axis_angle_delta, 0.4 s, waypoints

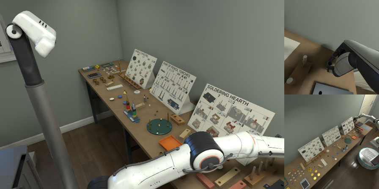R 915 -58 34, 0 12 -99, 100 7 1, 8, tips 21 44 176, 22 86 178, 9 61 101, -14 57 90, -30 56 81. Base. Camera 91 -438 827, 24 85 -48, 95 -31 -7

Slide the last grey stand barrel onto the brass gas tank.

position: -2.2 0.0 4.0; rotation: 0.01 0.00 -1.00 7.4; gripper: 0.0; thumb: 0.1 0.8 -0.1; index: 0.1 -0.7 -0.1; middle: 0.0 0.0 -0.7; ring: 0.0 0.1 -0.7; little: 0.0 0.2 -0.6
base: 0.0 0.0 0.0
